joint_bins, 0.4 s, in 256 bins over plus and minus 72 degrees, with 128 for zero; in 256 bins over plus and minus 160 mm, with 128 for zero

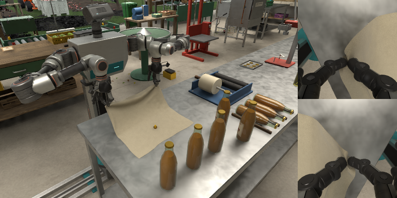R joints 86 48 -74 138 98 -99 -111, 435 -185 156, 0 3 -100, -93 -37 -2, 0, tips 0 -9 145, 23 78 145, 0 8 147, -23 78 145. L joints 93 47 -84 117 -84 94 51, 427 184 156, 0 -3 -100, 94 -34 1, 0, tips 0 9 145, 23 -78 145, 0 -8 147, -23 -79 145. Torso joints 697. Base. Camera 1319 -583 742, -67 53 -51, 63 78 -2

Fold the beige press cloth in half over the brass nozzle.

131 121 127 104 126 127 135 0 128 128 128 128 128 128 128 128 128 128 128 128 130 122 129 104 127 130 135 0 128 128 128 128 128 128 128 128 128 128 128 128 126 128 128 128
